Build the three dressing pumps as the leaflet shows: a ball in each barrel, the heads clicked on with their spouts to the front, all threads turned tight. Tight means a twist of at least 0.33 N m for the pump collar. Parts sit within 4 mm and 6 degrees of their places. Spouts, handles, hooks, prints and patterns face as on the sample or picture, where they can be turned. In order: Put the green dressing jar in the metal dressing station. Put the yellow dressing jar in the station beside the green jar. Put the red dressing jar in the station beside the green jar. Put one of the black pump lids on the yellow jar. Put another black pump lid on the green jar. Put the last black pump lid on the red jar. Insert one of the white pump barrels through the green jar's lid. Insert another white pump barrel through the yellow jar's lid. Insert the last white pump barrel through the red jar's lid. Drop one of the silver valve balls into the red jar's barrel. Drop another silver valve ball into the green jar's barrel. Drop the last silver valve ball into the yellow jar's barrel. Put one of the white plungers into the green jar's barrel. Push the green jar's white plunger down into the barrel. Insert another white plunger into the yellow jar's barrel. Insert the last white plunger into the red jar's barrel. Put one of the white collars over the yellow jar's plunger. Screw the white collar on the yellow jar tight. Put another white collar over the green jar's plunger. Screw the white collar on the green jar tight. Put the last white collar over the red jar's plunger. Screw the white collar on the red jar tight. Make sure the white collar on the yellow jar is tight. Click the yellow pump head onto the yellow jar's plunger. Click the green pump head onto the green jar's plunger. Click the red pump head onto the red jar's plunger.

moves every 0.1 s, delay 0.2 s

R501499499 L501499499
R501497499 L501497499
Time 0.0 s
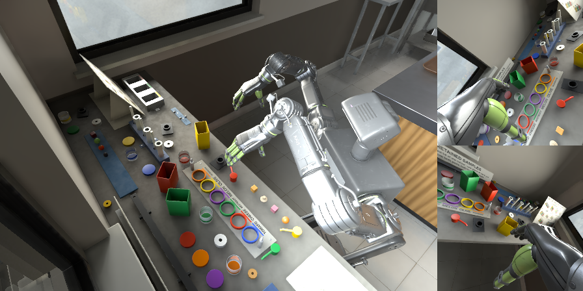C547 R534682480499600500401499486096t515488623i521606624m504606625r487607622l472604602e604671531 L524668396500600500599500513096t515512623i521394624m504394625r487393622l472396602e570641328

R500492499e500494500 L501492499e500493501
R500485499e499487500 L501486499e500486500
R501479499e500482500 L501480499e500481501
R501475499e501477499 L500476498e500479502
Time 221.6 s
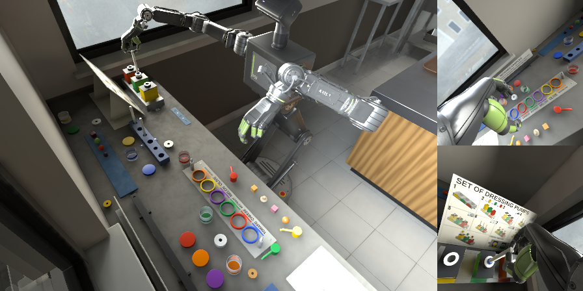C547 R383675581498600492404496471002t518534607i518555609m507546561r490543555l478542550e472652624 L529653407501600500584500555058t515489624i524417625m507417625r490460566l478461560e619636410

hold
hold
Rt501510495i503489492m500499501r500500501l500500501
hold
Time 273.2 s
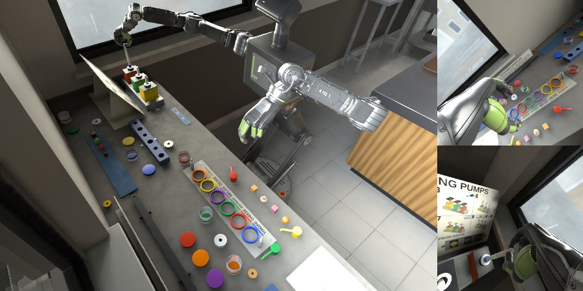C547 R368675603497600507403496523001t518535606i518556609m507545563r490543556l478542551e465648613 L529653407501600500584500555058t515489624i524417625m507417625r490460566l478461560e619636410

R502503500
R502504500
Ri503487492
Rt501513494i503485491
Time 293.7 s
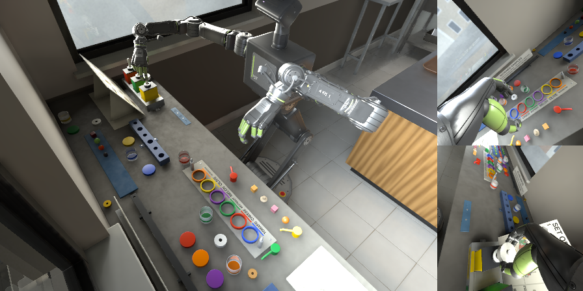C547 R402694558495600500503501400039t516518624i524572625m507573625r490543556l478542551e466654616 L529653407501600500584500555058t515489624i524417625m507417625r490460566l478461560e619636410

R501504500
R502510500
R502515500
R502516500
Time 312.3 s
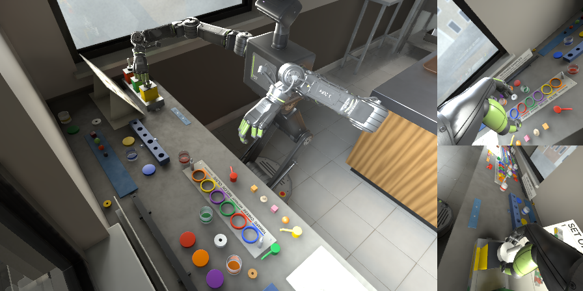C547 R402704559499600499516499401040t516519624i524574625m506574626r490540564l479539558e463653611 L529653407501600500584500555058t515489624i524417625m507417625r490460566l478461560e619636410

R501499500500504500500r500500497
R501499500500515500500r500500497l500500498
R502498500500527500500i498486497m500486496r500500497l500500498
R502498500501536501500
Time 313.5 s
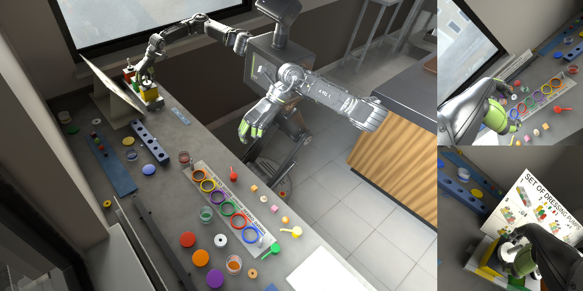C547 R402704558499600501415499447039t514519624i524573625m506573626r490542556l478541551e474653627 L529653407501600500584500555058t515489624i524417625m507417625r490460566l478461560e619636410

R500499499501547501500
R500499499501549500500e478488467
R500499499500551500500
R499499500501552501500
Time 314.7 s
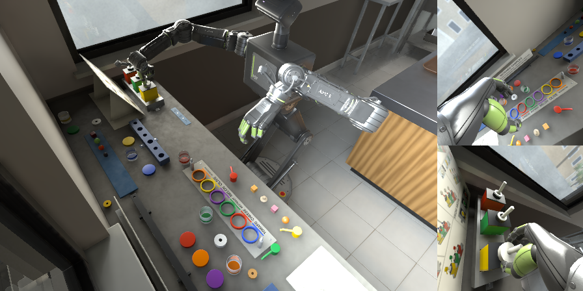C547 R401705558501600501502499600039t514520624i524573625m506573626r490542556l478542551e455646585 L529653407501600500584500555058t515489624i524417625m507417625r490460566l478461560e619636410

R501498500500498500500t499498500i500502500m500502500
R501498500500484500500t499497500i500504500m500504500
R502499501500471499500t500492500i500509500m500509500r500499502l500499501
R502499502500459499500i499510499m500509499r500500504l500499504e507490533
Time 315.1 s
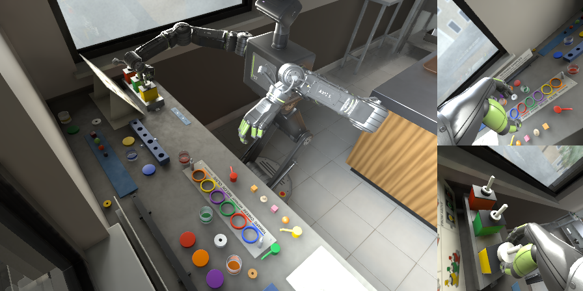C547 R401705557501600501512499599043t514517624i524575626m506575626r490542556l478542551e454648580 L529653407501600500584500555058t515489624i524417625m507417625r490460566l478461560e619636410

R502499501499452499500t501495500i499505500r500499503l500499503
R502499501499450499500m501501500r500499506l501499505
R502499501500450500500i500499500l500500503e515498543
R502499501500450500500m500499500r500499505l500500503
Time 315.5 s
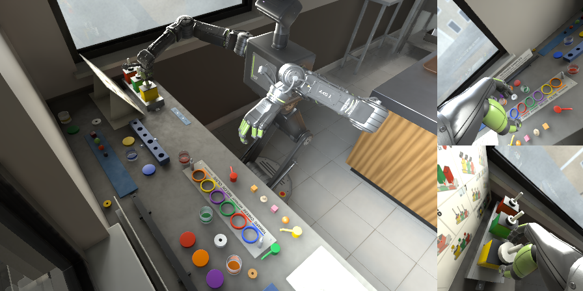C547 R401705557501600501451500587059t514510625i523584625m506585625r490542560l478540554e457644594 L529653407501600500584500555058t515489624i524417625m507417625r490460566l478461560e619636410

R502500501499450499500r500500502
R502500501499450499500r500500502l500500502
R502499501499450500500
R502499502499452500500
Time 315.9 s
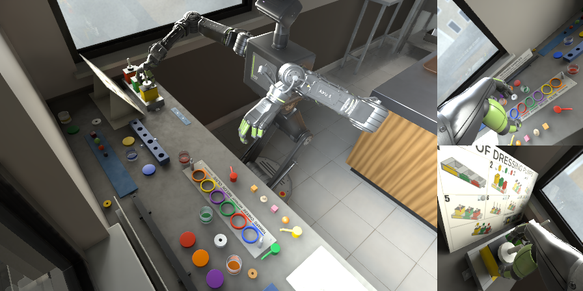C547 R402705558500600502404500529058t515510625i523583625m506583625r490540565l478540558e465646613 L529653407501600500584500555058t515489624i524417625m507417625r490460566l478461560e619636410

R501499502500455499500l501499501
R500499502500459499500e509504511
R500499501499462500500
R500499501499462500500
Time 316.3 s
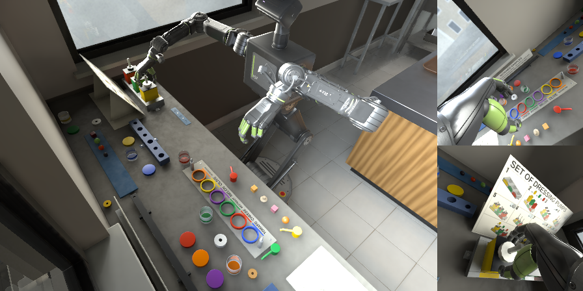C547 R402705558499600502409500460058t515510625i523583625m506583625r490540566l478540559e473651626 L529653407501600500584500555058t515489624i524417625m507417625r490460566l478461560e619636410

R501499502500462499500
R501498501500462500500
R501498501499459500500
R500499501499456500500t500501500i500499500m500499500e480507475
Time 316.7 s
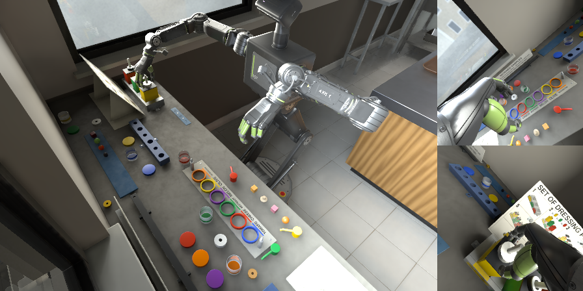C547 R402704559499600501445500417058t515510625i523583625m506583625r490540566l479539559e473652626 L529653407501600500584500555058t515489624i524417625m507417625r490460566l478461560e619636410

R500499500499459500500t500512500i500488500m500488500
R501500500500466500500
R501498500500478500500t500511500i500488500m500488500
R502498500500490500500t500501500i500501500m500500499
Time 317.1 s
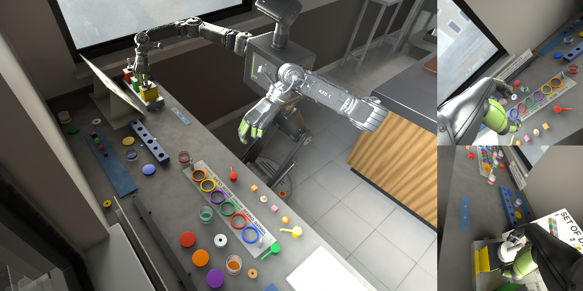C547 R401705559499600499502499400046t515516625i524577625m506577626r490540566l479539559e466654616 L529653407501600500584500555058t515489624i524417625m507417625r490460566l478461560e619636410

Rt501511498i499497499m500497498r500500498l500500498
Rt502522495i499492498m500493497r500500497
Rt502524494i499488498m500489497l501500497
Rt502525493i499485497m500486496r500500497
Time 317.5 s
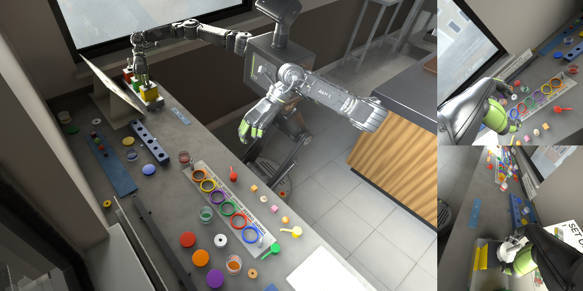C547 R401705559499600499516499401041t515519625i523575625m506575625r490540565l479539558e463655611 L529653407501600500584500555058t515489624i524417625m507417625r490460566l478461560e619636410

Ri498484497m500485496r500500497l501501498
Rr500500497l500500498
R502499500500507500500t501525493r500500497l500500498
R502499500500518500500
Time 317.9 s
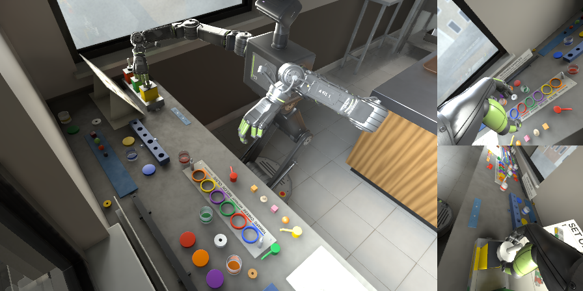C547 R401705559499600499516499401039t515519624i524574625m506573625r490540562l479540556e463655611 L529653407501600500584500555058t515489624i524417625m507417625r490460566l478461560e619636410

R502498501501529501500t502527493i499487497m500488496r500501497l500501498
R502499501501538501500e519497528
R502499500500542501500
R502499499500540501500t504527493r499501498l500501498
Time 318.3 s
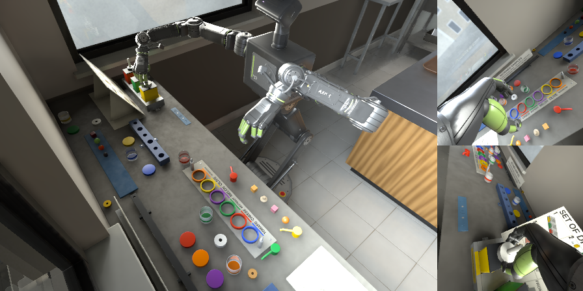C547 R402705559499600500484500401039t513519624i524573625m506573625r490541558l479540553e467655618 L529653407501600500584500555058t515489624i524417625m507417625r490460566l478461560e619636410

R501499499500538501500
R501499499500538500500
R501499500500538500500t505527493m500487496r500502499
R501499499501539501500
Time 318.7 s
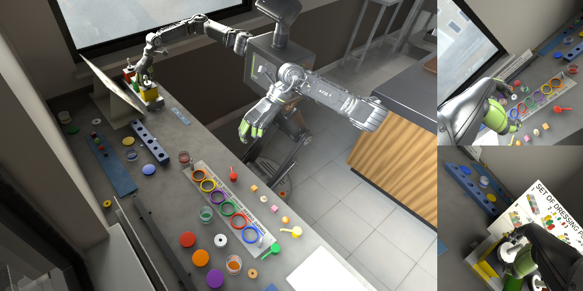C547 R402705558499600501431500428039t513519624i524573625m506573625r490542556l478541551e474654626 L529653407501600500584500555058t515489624i524417625m507417625r490460566l478461560e619636410

R501499499501541501500e492493490
R501499499500544500500
R500499499500546500500
R500499499501544501500e481491472
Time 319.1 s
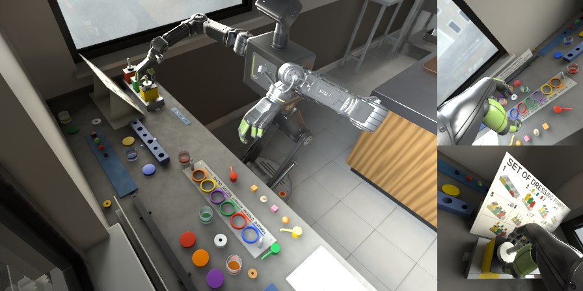C547 R402705558499600501402499479039t514519624i524573625m506573625r490543556l478541551e473653625 L529653407501600500584500555058t515489624i524417625m507417625r490460566l478461560e619636410

R501499499501536501500
R501499499501525500500t503517497i499492499m500492498
R501499500500513499500t500503500i500499500m500499500
R501498501500500499500t500498500i500502500m500502500
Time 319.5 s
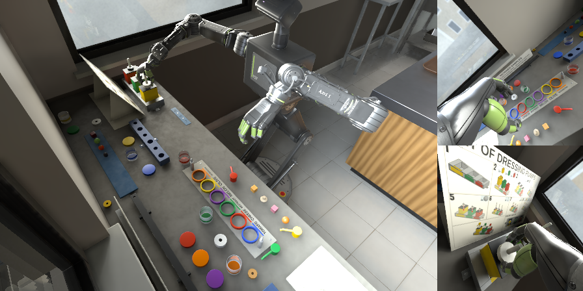C547 R402705558499600501407499536039t514519624i524573625m506573625r490543556l478541551e466650615 L529654407501600500584499555058t515489624i524417625m507417625r490460566l478461560e619636410

R502499501500487499500t500496500i500504500m500504500
R502499500500475500500t501493500i500508500m500507500r500499501l500499501
R501498501500464500500t501492500i499509500m500509500r500499502l501498503
R502499501500457499500t501495500i499505500m500506500r500498506l501498505
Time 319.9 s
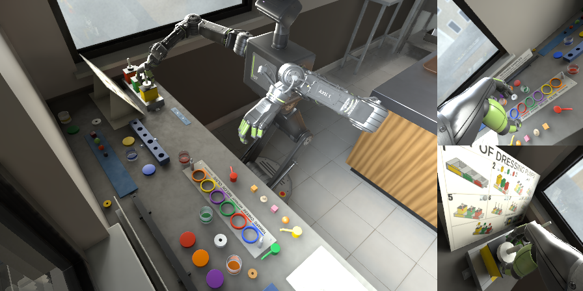C547 R402705558500600501404500530046t514515624i525576625m506577625r490543556l478541551e465650614 L529653407501600500584500555058t515489624i524417625m507417625r490460566l478461560e619636410

R502499502499456499500t501499500m500502500r500499504
R501499502499457500500r500499507e513502515
R500499502499459500500r500499505l500500502
R500499501499461499500r500499503
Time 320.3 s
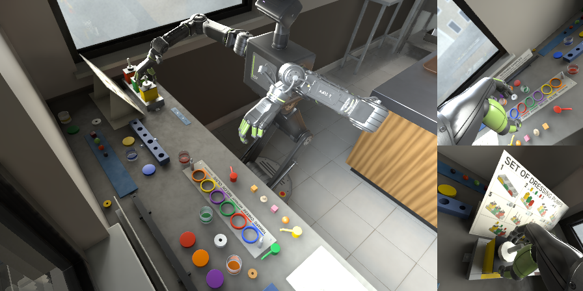C547 R402705558499600501405500468058t515510624i524583626m506583625r490541561l479539556e472653625 L529653407500600500584500555058t515489624i524417625m507417625r490460566l478461560e619636410

R501500502500462499500r500500502l500500502
R501498501500462500500r500500501
R501498501499461500500l500500502
R501498501499458500500
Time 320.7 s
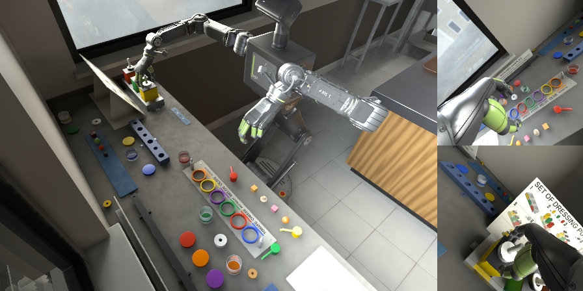C547 R402705559500600501439500421058t515510624i524583626m506583625r490540566l478539558e473653626 L529653407501600500584500555058t515489624i524417625m507417625r490460566l478461560e619636410

R501499500499459500500
R501499500499466500500
R501499500500476501500e487498479
R502498500500488501500
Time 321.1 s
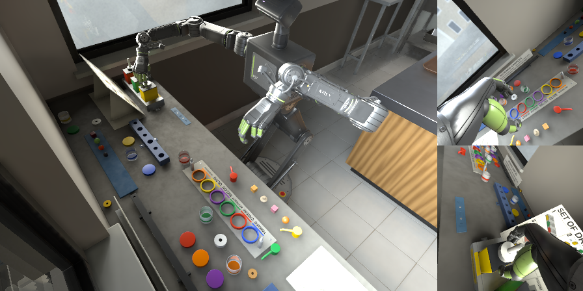C547 R401705559499600499494499400058t515510624i524583626m506583625r490540566l478539559e467654618 L529653407501600500584500555058t515489624i524417625m507417625r490460566l478461560e619636410

hold
hold
hold
hold
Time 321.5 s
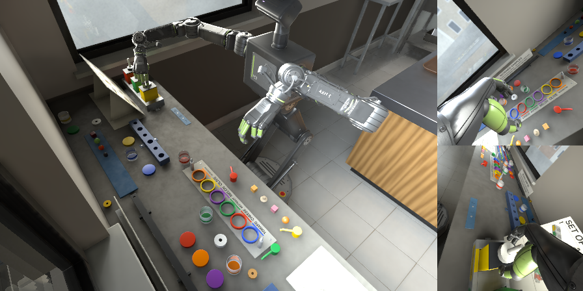C547 R402704559499600499510499400058t515510624i524583626m506583625r490540566l478539559e464654613 L529653407501600500584500555058t515489624i524417625m507417625r490460566l478461560e619636410

hold
R500500500
hold
R501500500
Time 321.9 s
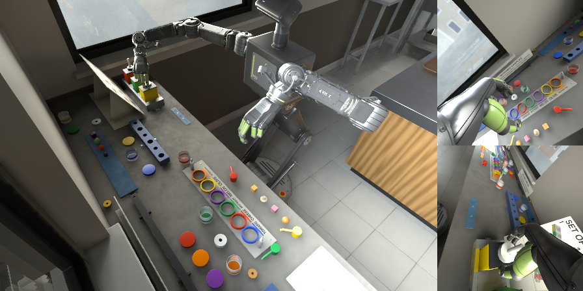C547 R401705559499600499510499400058t515510624i524583626m506583625r490540566l478539559e464654613 L529653407501600500584500555058t515489624i524417625m507417625r490460566l478461560e619636410

hold
hold
R501498501501500500500t500504500i500497500m500496500
Rt500512500i500488500m500488500
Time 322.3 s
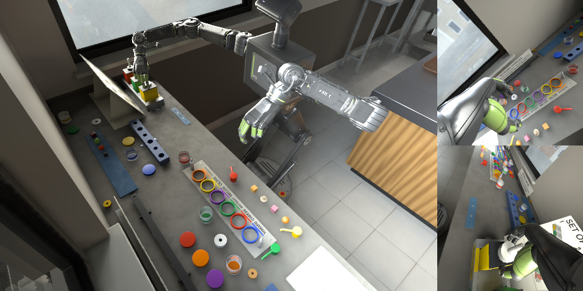C547 R401705559499600499509499400058t515510624i524583626m506583625r490540566l478539559e464654613 L529653407501600500584500555058t515489624i524417625m507417625r490460566l478461560e619636410

R501499500m500488500
Rt500511500i500493500m500496500
Rt501509498i499498499m500497498r500500499
Rt502526493i499490497m499489495r500500497l501501498
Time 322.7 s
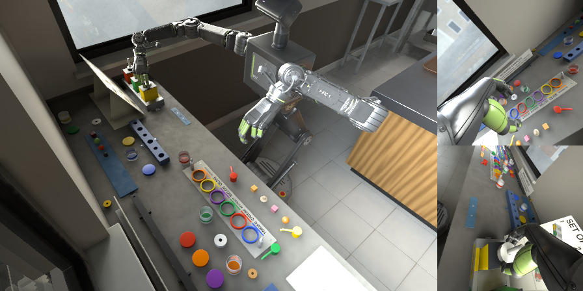C547 R401705559499600500509500400042t515517625i524574626m506574626r490540566l478539559e464654613 L529653407501600500584500555058t515489624i524417625m507417625r490460566l478461560e619636410

Rt504540484i498481494m499480492
R501499500500503500500t504540485i498480495r500500497l501501497
R501498500500518500500t504542484i498476494m500476492r500500497
R501498501500531500500r500500497l500500498
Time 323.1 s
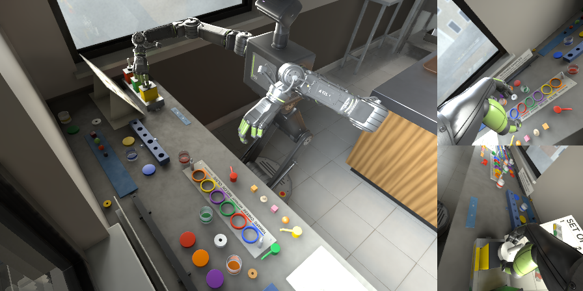C547 R401705559499600500509500400038t516521624i524574625m506575625r490540563l479540557e464654613 L529653407501600500584500555058t515489624i524417625m507417625r490460566l478461560e619636410

R502499501499524500500t503541483i497477494m499477492r500500497l500500498
R502499501t503539486i497480495m499479493r500500497l500500498
Rt504534488i497483496m499481494l500501498
R500499500t504531490i498484496m500483494r500501497l500501498
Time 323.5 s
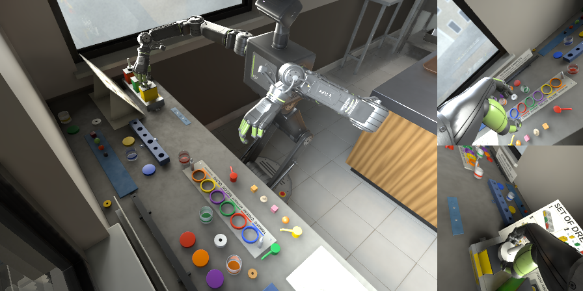C547 R402705559499600499477499403038t514520624i524573625m506574625r490540560l479540555e468654620 L529653407501600500584500555058t515489624i524417625m507417625r490460566l478461560e619636410

Rt504529491i498485497m499484495l500501498
Rt503528492i498486497m499485495l500501498
Rt503527492r499501499
hold
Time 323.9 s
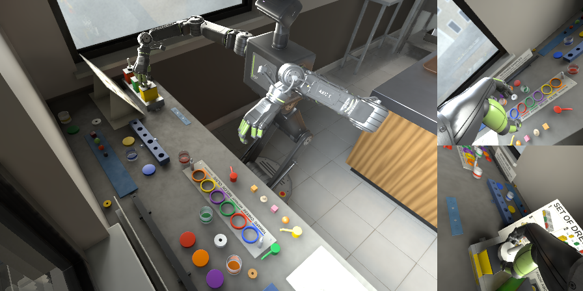C547 R401705559500600499477499403039t515520624i524573625m506574625r490541557l478541552e469654620 L529653407501600500584500555058t515489624i524417625m507417625r490460566l478461560e619636410

Rt503529491m500484495r499502499
Rt503531491i498484496m500483495
Rt503533490i498483496
Rt503533489m500482494
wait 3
R501499501501517500500
R501499502501534501500
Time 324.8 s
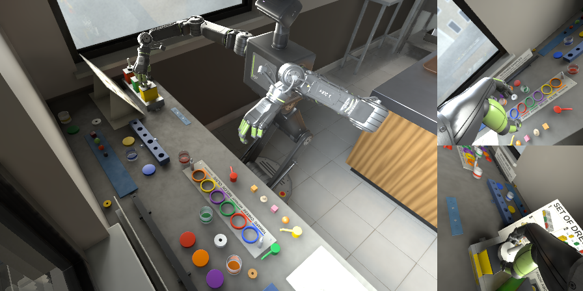C547 R401705559499600499477499403039t515520624i524574625m507574625r490543556l478542551e469654620 L529653407501600500584500555058t515489624i524417625m507417625r490460566l478461560e619636410

R501499502500533501500
R501499501499518500500
Rt503532490m499483494
hold
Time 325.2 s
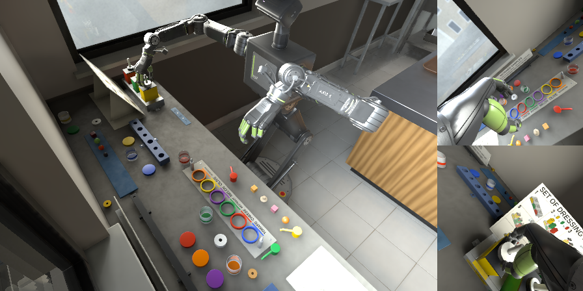C547 R401705559499600500442499418039t515520624i524573625m507574625r490543556l478542551e473654626 L529653407501600500584500555058t515489624i524417625m507417625r490460566l478461560e619636410

hold
hold
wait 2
R501500501501516500500
R501500501501532501500
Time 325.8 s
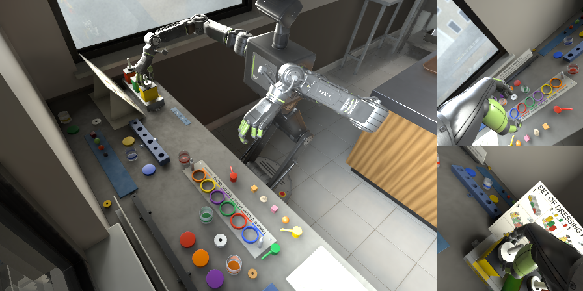C547 R401705559499600500441499419039t515520624i524573625m506574625r490543556l478542551e473654626 L529653407501600500584500555058t515489624i524417625m507417625r490460566l478461560e619636410

R501499501500533501500e504496503
R501499501500519500500
R501499501500506500500
hold
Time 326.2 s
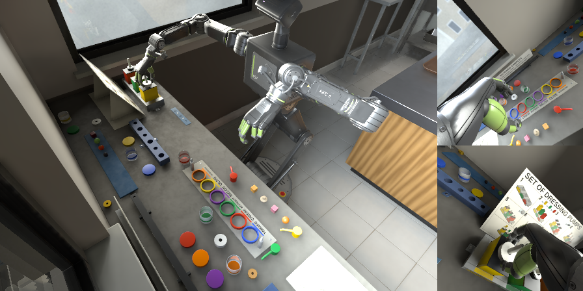C547 R401705559499600500417499445039t515520624i524573625m506574625r490543556l478542551e475653628 L529653407501600500584500555058t515489624i524417625m507417625r490460566l478461560e619636410

hold
hold
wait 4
R501500501500517500500
R502500501500535500500
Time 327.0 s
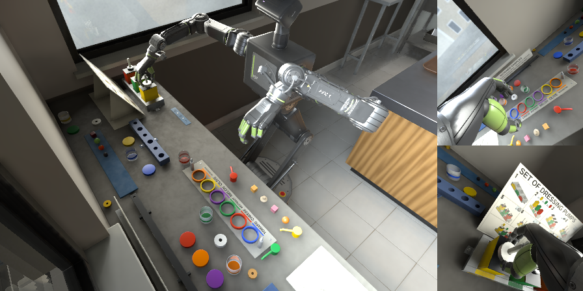C547 R401705559499600500414500449039t515520624i524573625m506574625r490543556l478542551e475653628 L529653407501600500584500555058t515489624i524417625m507417625r490460566l478461560e619636410

R502499501501533501500
R501499501501517501500
hold
hold
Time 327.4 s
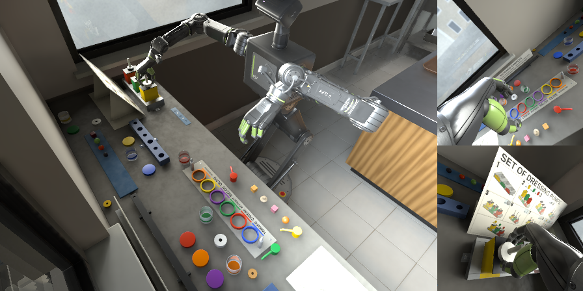C547 R402705559499600501402500483039t515520624i524573625m506574625r490543556l478542551e472652625 L529653407501600500584500555058t515489624i524417625m507417625r490460566l478461560e619636410

hold
hold
hold
R501500502500523500500
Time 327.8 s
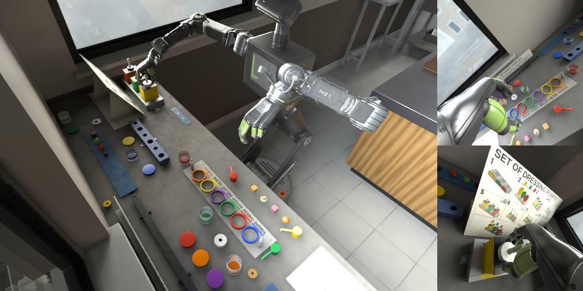C547 R402705559499600501401500486039t515520624i524573625m506574625r490543556l478542551e472652625 L529653407501600500584500555058t515489624i524417625m507417625r490460566l478461560e619636410

R501500502500541500500e483490476
R502500501500530501500t502532490m500483495
R501500501501512501500
hold
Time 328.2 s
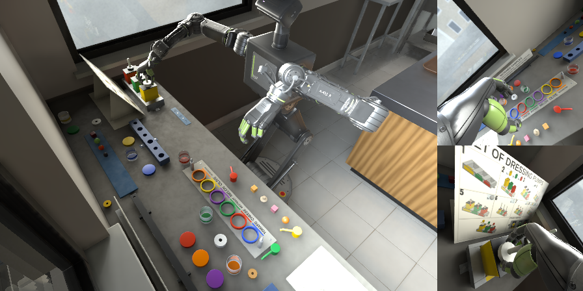C547 R402705559500600500402500522039t515520624i524573625m506574625r490543556l478542551e468650620 L529653407501600500584500555058t515489624i524417625m507417625r490460566l478461560e619636410

hold
Rt502531491i498484496
hold
hold
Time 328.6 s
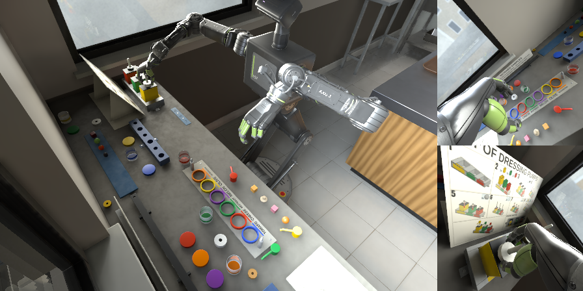C547 R402705560500600501404499527039t515520624i524573625m507574626r490543556l478542551e467649618 L529653407501600500584500555058t515489624i524417625m507417625r490460566l478461560e619636410

R502500501500522500500
R502500501500540500500
R501500500501530501500
R501500501501512500500
Rt506531491i498486497m499484495
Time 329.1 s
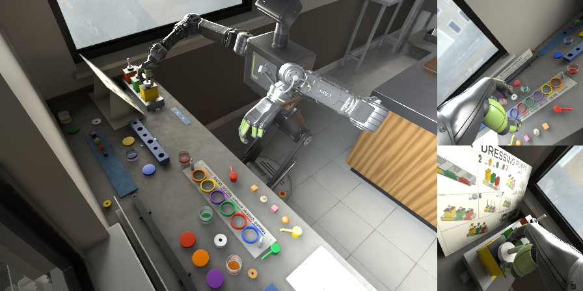C547 R402705560500600500416500554039t514520624i524573625m507574626r490543556l478542551e463648611 L529653407500600500584500555058t515489624i524417625m507417625r490460566l478461560e619636410

hold
hold
hold
hold
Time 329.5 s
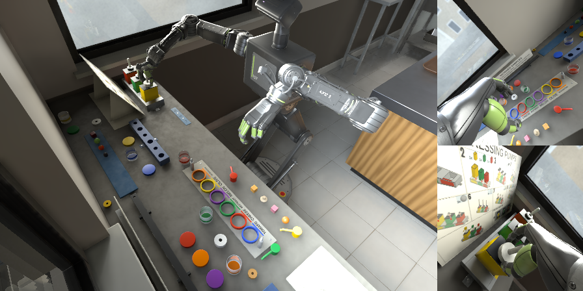C547 R402705559500600501422500562039t513520624i524573625m507574626r489543556l478542551e462648609 L529653407501600500584500555058t515489624i524417625m507417625r490460566l478461560e619636410

hold
R501500502500513500500
R502500502500523501500t506530491e492497481
R502500501500517501500
R502499502500507500500
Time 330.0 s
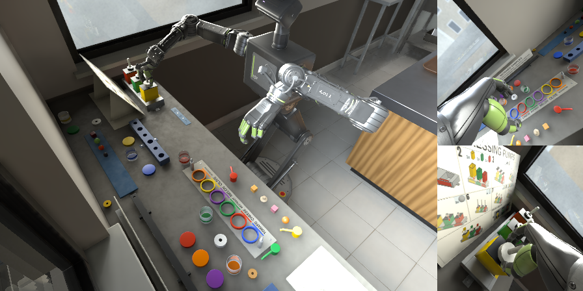C547 R402705559501600501426500567039t513520624i524573625m507574626r490543556l478542551e461648607 L529653407501600500584500555058t515489624i524417625m507417625r490460566l478461560e619636410

Rt510530492
hold
Rt511529492i497487497
hold
